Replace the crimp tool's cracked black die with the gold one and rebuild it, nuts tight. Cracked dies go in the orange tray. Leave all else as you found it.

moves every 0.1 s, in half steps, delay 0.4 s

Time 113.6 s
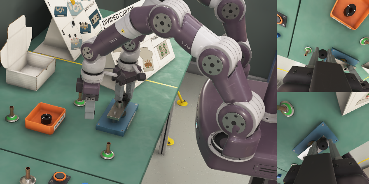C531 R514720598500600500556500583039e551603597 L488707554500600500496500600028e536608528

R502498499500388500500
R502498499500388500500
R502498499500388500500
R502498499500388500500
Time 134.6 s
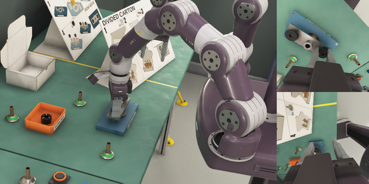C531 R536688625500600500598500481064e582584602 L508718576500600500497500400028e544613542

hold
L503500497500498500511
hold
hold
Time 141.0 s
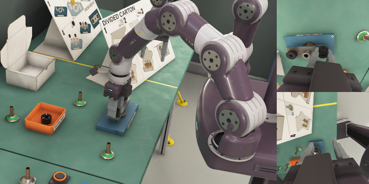C531 R536688625500600500598500481064e582584602 L508719576500600500449500414029e544613542

hold
hold
L501498497500492500500
L501498497500454500500
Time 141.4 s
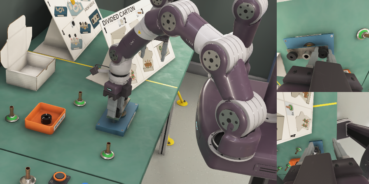C531 R536688625500600500598500481064e582584602 L508719576500600500448500414039e544613542

L501498497500412500500
L502498499499392503500
L502498499499388503500
L502498499501388502500
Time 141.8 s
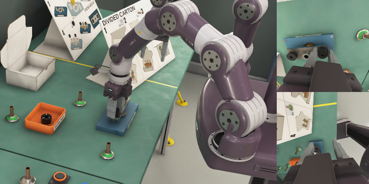C531 R536688625500600500598500481064e582584602 L508719576500600500454500411039e544613542

L501498497500386500500
L501500497500386500500
L501500497501388502500
L501498497501388502500
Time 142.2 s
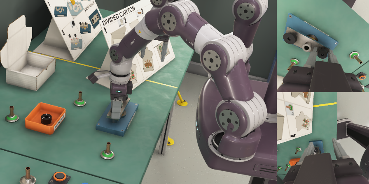C531 R536688625500600500598500481064e582584602 L508719576500600500530500405039e544613542

L501498497500388500500
L501500497500388500500
L501498497498386501500
L503498497498386501500
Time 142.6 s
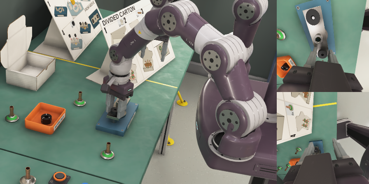C531 R536688625500600500598500481064e582584602 L508719576500600500591500458039e544613542

L502498499501388502500
L502498499501388502500
L502498499501388502500
L501498497501388502500
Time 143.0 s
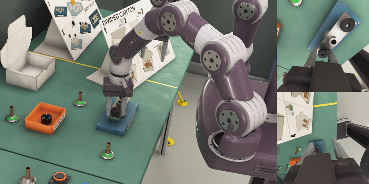C531 R536688625500600500598500481064e582584602 L508719576500600499592500539039e544613542

L501498497500388500500
L501498497500386500500
L502498499501386502500
L504498499501388502500
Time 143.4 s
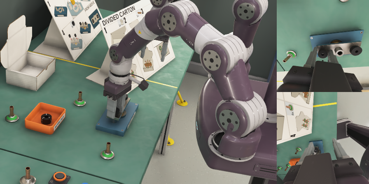C531 R536688625500600500598500481064e582584602 L508719576500600499534501594039e544613542

L503500497501396502500
L501498497501434502500
L501498497500474500500
hold
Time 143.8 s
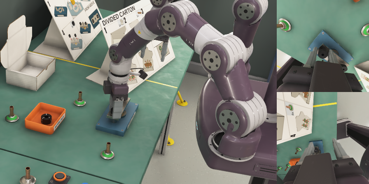C531 R536688625500600500598500481064e582584602 L508719576500600499453500588039e544613542

L501500497500500500461
hold
hold
hold
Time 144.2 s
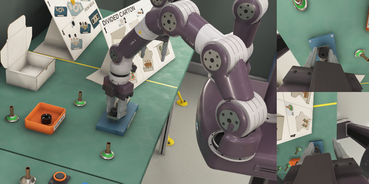C531 R536688625500600500598500481064e582584602 L508719576500600499422500563039e544613542

L503498497500508500500
L503498497500548500500
L503498497500590500500
L503498497499610498500
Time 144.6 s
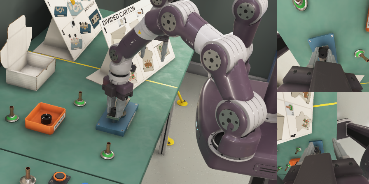C531 R536688625500600500598500481064e582584602 L508719576500600500422500563029e544613542

L503498497499614498500
L503500497499614498500
L503500497499614498500
L503500497499612498500
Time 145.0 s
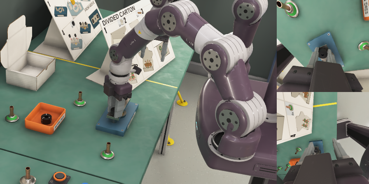C531 R536688625500600500598500481064e582584602 L508719576499600500456500590029e544613542

L503500497499612498500
L503500497499612498500
L503500497499612498500
L503500497499614498500
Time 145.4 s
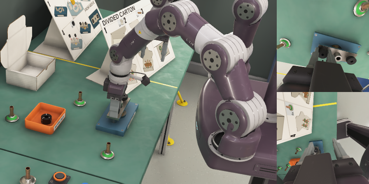C531 R536688625500600500598500481064e582584602 L508719576499600500537500593029e544613542

L503500497499614498500
L503500497499612498500
L502500495499612498500
L502500495499612498500
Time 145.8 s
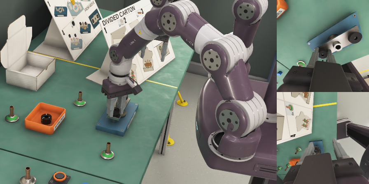C531 R536688625500600500598500481064e582584602 L508719576500600500593500536029e544613542

L502500495499614498500
L502500495499614498500
L503500497499614498500
L503500497499612498500
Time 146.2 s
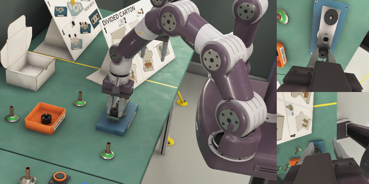C531 R536688625500600500598500481064e582584602 L508719576500600500590500456029e544613542

L503500497499612498500
L503500497500612500500
L503500497500606500500
L503500497500568500500
